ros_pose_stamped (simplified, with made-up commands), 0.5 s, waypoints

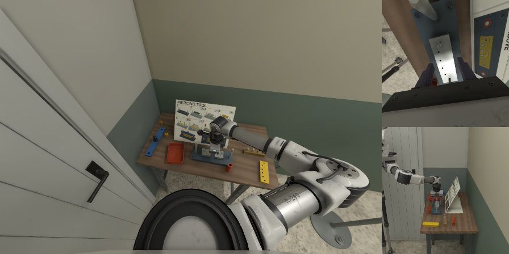R 627 -123 60, -1 0 -100, 98 -19 -1, 57. Base. Head 0 49. Camera 248 0 707, 66 0 -75, 0 -100 0
pose: {position: {x: 0.6269, y: -0.1233, z: 0.0601}, orientation: {x: -0.773, y: -0.635, z: 0.003, w: 0.001}}
gripper: {position: 0.0573}
base: {forward: 0.0000, left: 0.0000, turn_left: 0.000}
head: {pan: 0.002, tilt: 0.851}

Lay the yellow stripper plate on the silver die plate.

pose: {position: {x: 0.6170, y: -0.1557, z: 0.1500}, orientation: {x: -0.831, y: -0.556, z: 0.004, w: 0.002}}
base: {forward: -0.0003, left: -0.0003, turn_left: 0.000}
